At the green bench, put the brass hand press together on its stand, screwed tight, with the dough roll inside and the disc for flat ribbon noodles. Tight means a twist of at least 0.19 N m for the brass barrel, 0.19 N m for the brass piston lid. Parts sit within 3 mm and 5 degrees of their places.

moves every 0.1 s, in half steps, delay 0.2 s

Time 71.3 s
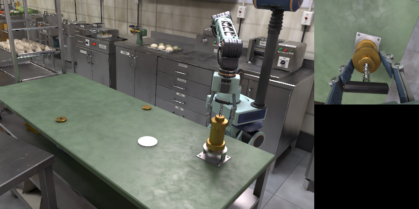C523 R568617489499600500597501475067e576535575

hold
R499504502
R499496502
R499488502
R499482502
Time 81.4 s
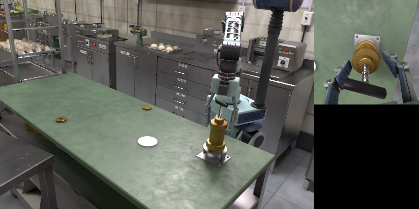C523 R568619489500600500594500465081e589533572

hold
R504498498500498500500
R500500500500498500474
hold
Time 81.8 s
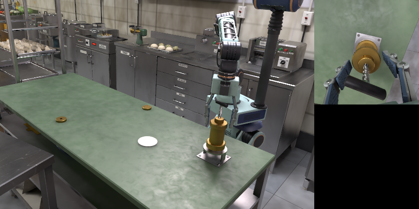C523 R568619489500600500597500475081e580534575

hold
hold
hold
hold
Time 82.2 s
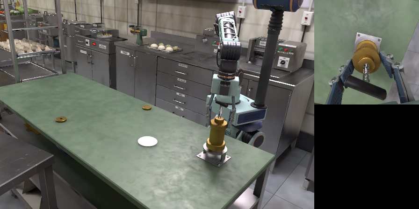C523 R567619489500600500597500476067e580534575

R500500500500512500500
R500502500500552500500
R500502500500592500500
R501502498500608500500
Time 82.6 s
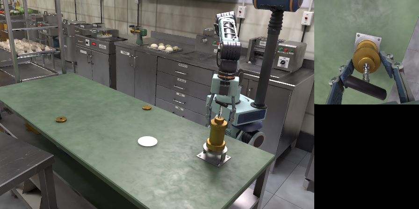C523 R567619489500600500595500468067e580534575

R501502498500610500500
R501502498499612502500
R501500498499612502500
R501500498499610502500
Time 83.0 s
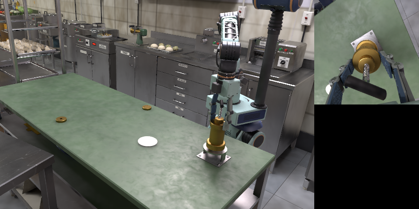C523 R567619489500600501543500409067e584534573

R501500498499612502500
R501500498499610502500
R501500498497610500500
R501500498497610500500
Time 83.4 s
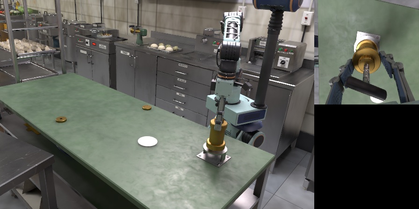C523 R567619489500600501462501408067e587533572

R501500498497612500500
R501500498499612502500
R501500498498612503500
R501500498498610503500
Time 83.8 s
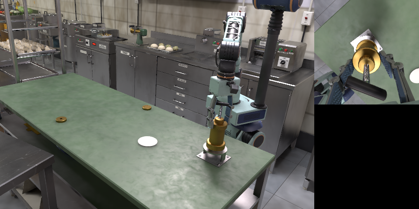C523 R567619489501600501406501467067e590533571

R501500498499610504500
R501500498500610503500
R501500498500612503500
R501500498500610503500
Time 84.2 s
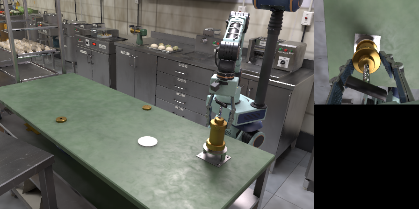C523 R567619489501600500412501547067e594532571

R501500498502610504500
R501500498502610504500
R501500498503610502500e525504487
R501500498502610501500
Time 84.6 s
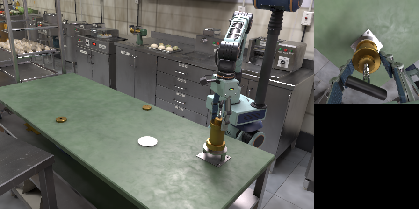C523 R567620489501600499476501597067e597532570

R501500498502610501500
R501500498502612501500
R501500498501610498500
R503500500500612500500
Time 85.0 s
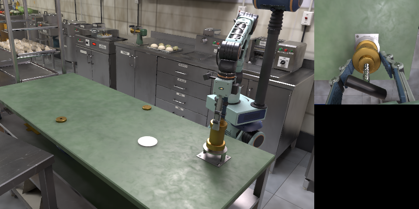C523 R567620489500600499547501588067e602533568

R503500500500612500500
R503500500500612500500
R503500500500604500500
R503500500500578500500
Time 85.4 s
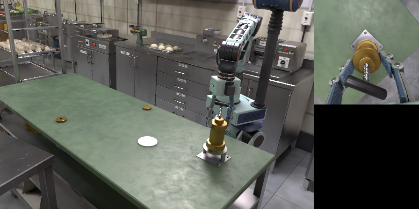C523 R567620489500600500599500515067e605534566

R503500500500550500500e516506492
R502500501500542500500e533514483
R502502501500540500500e561528466
R502502501500538500500e581548451
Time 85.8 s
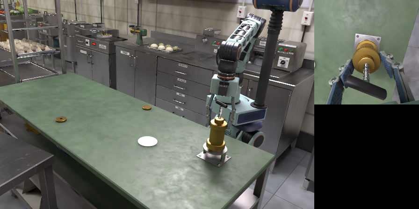C523 R567620489500600500593500463067e609535565

R503500500500530500500e571550454
R503498500500514500500
R503498500500504500500
hold
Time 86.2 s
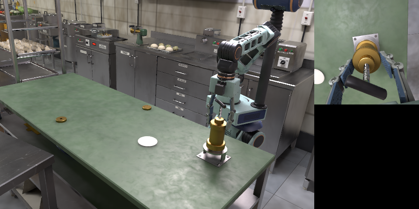C523 R567620489500600500581500441067e623543556

hold
R503498500500498500514
hold
hold
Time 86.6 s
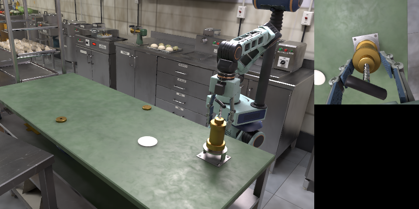C523 R567620489500600500580500440067e624544555

hold
R499502502500478500500
R499502502500436500500
R499500502500402500500e483486512
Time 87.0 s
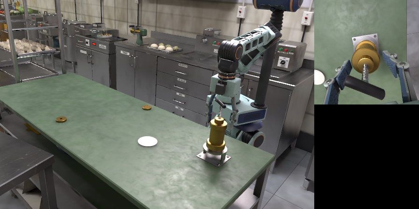C523 R568620489500600500581500442081e624544556

R499500502500392500500
R501500498502390501500
R500500500500390500500
R500500500501390498500
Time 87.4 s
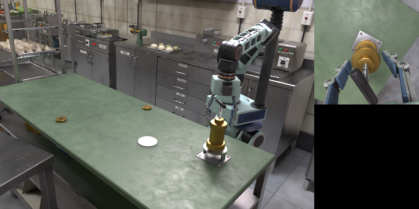C523 R568620489500600500600500499081e620541558

R499500502501388498500
R500500500500390500500
R500500500500390500500e481490511
R500498500500390500500
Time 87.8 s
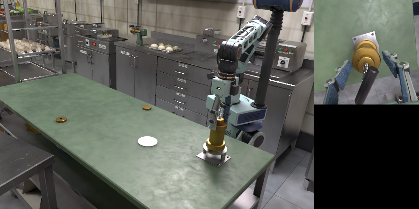C523 R567620489500600500560500580081e614537562

R500500500501390498500
R499500502501390498500
R498500499500390500500
R500500500500388500500e485494506
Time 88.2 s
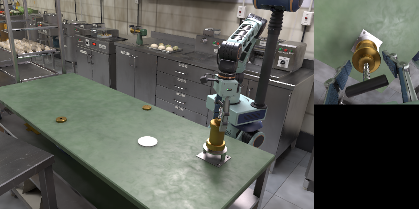C523 R567620489500600500481500598081e610535564

R500500500501390498500
R500500500501388498500
R500500500500390500500
R500500500500390500500
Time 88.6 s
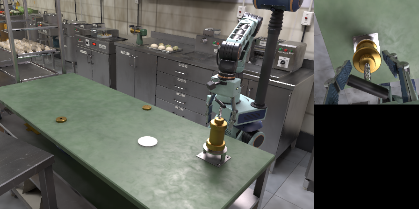C523 R568620489500600500414500552081e606534566

R500500500500390500500
R500500500501388498500
R500500500501388498500e488500503
R500500500500388500500
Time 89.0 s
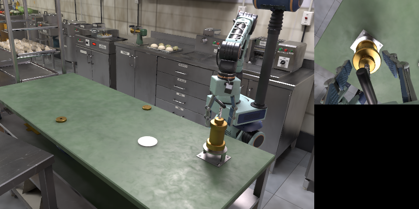C523 R567620489500600500402500482081e601533568

R500500500500390500500
R500500500500390500500
R500500500501388498500
R500500500501390498500
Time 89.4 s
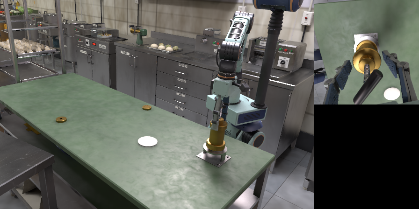C523 R568620489500600500447500415081e598532570

R500500500500388500500
R500500500500388500500e491500505
R500500500500388500500
R500500500500404500500
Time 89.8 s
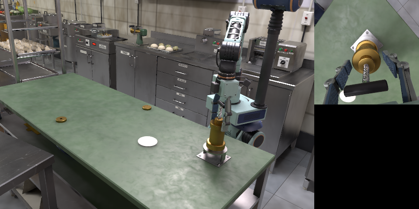C523 R568620489500600500538500407081e593532571

R500500500500434500500
R500500500500460500500
R500502500500468500500
R500500500501470498500
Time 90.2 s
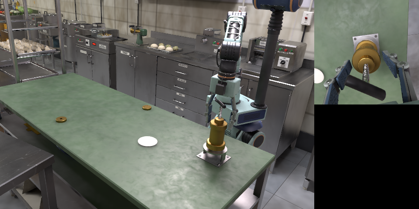C523 R568620489500600500584500446081e591532572

R500502500501468498500e467504507
R500504500500470500500e437508517
R497500500500476500500e435510518
R498496499498488499500
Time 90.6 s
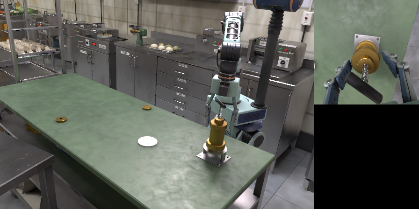C523 R568620489500600501594500465081e588533572

hold
R503500500500500500500
R500500500500500500474
hold
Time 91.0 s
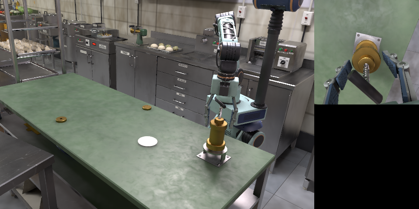C523 R567620489500600500597500475081e580534575

hold
hold
hold
hold
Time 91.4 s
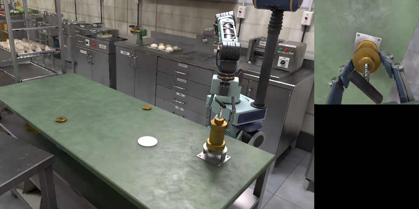C523 R567620489500600500597500475067e580534575

R500500500500520500500
R500500500500562500500
R502500501500594500500
R502500501500604500500
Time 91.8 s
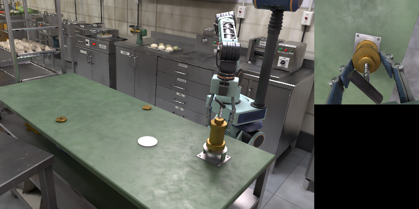C523 R567620489500600500593500464067e580534574

R503500500500606500500
R503500500499608502500
R503500500499606502500
R503500500500606500500
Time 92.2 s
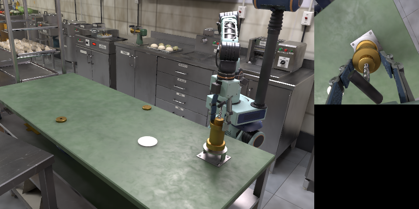C523 R567620489500600500540500408067e583533574

R503500500500608500500
R503500500500608500500
R501500498500606500500
R501500498500606500500
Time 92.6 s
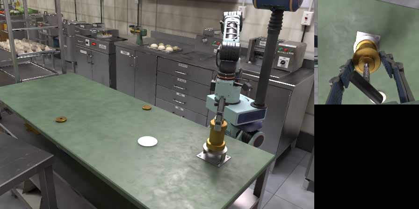C523 R567620489500600500463500407067e587533573

R501500498499604502500
R501500498499608502500
R501500498499606502500
R501500498499606502500
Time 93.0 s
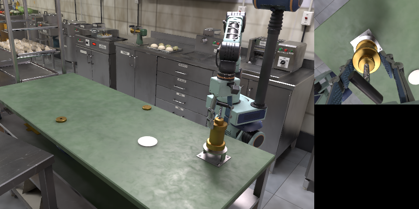C523 R567620489500600501407501462067e590532572

R501500498499608502500
R501500498499606502500
R501498498500606503500
R501498498500606503500e525500494
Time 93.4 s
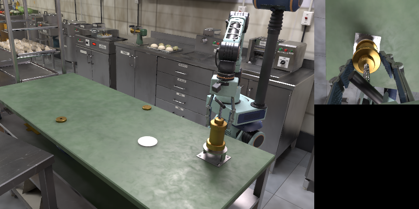C523 R567620489501600500408501540067e593532571

R501498498500608503500
R501498498500606503500
R501498498500608503500
R501498498502608501500
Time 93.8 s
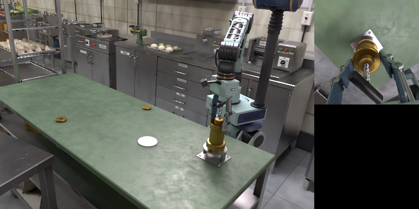C523 R567620489501600500456501590067e597532570

R501498498502606501500
R500498500502606501500
R500498500502608501500
R500498500500608500500
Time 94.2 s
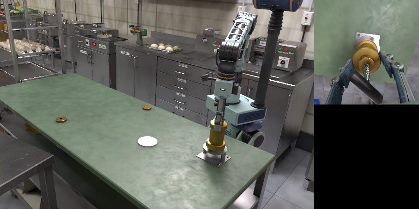C523 R567620489500600499543501590067e601533569

R502498501500608500500
R502498501500606500500
R500498503500592500500e522506491
R500498503500556500500
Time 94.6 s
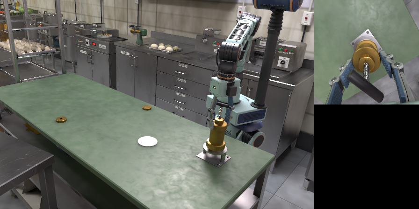C523 R567620488500600500593500536067e604533567

hold
hold
R502500501502506501519
hold
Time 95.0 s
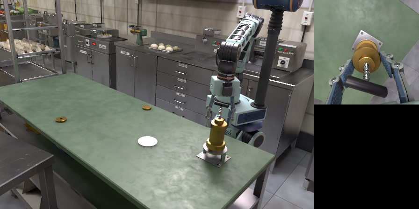C523 R567620489500600500600500505067e607534565

R502500501
hold
R499498502500500500500
R500488500500492500500
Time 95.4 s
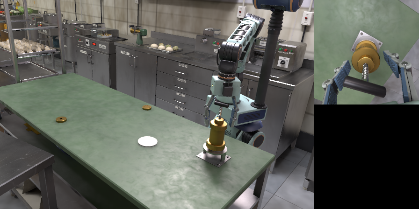C523 R568620489500600500600500502086e607535565

R500474500500484500503
R500448500500468500500
R499422502500454500504
R499404502500444500500
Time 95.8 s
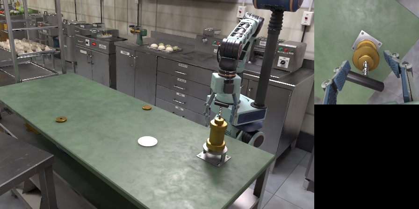C523 R568616489500600500599500511089e607534566

R500398500500438500503
R502396504501432498500
R504398511501426498500
R509418527501422498500
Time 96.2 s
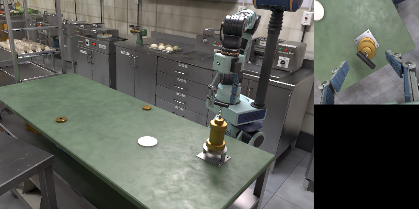C523 R568595489499600500585501552095e604532569

R514442544501422498500
R514464541501438498500
R510482530500460500500
R506494512502480501500
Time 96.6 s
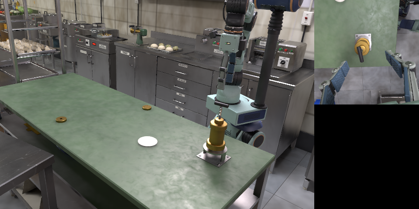C523 R569580494500600500549500587095e602530574

hold
hold
hold
R499500502
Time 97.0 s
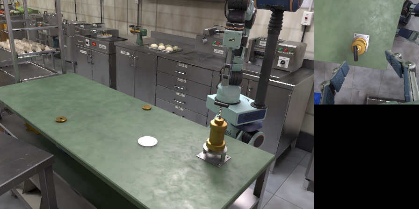C523 R571577498499600500532500595095e602527578

hold
hold
hold
hold
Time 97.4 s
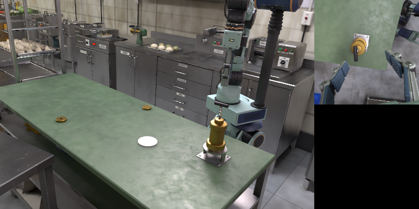C523 R571577498499600500532500595095e602528578

hold
hold
hold
hold
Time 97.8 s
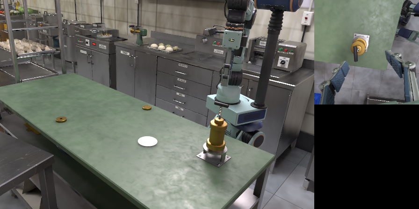C523 R571577498499600500532500595095e602528578

done
